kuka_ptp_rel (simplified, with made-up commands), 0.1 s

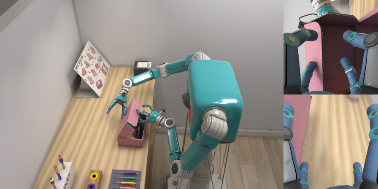R joints 46 37 -43 74 112 -45 45, 573 -92 969, 26 88 -41, 86 -40 -31, 126, tips 0 -73 123, 73 0 123, 0 73 123, -73 0 123. L joints 26 14 -69 110 -51 -50 117, 407 -76 998, 84 -54 1, -36 -58 -73, 70, tips 0 34 123, 35 0 123, 0 -49 123, -34 0 123. Torso joints 514. Base. Camera 268 1186 2196, 8 -76 -64, -100 -6 -5

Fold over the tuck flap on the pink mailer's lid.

R: PTP_REL {A1 -0.06, A2 0.22, A3 -0.10, A4 0.68, A5 -0.52, A6 0.23, A7 -0.56}
L: PTP_REL {A1 -0.15, A2 -0.12, A3 0.19, A4 1.43, A5 3.64, A6 -1.81, A7 -1.79}
L: GRIP(56.0)
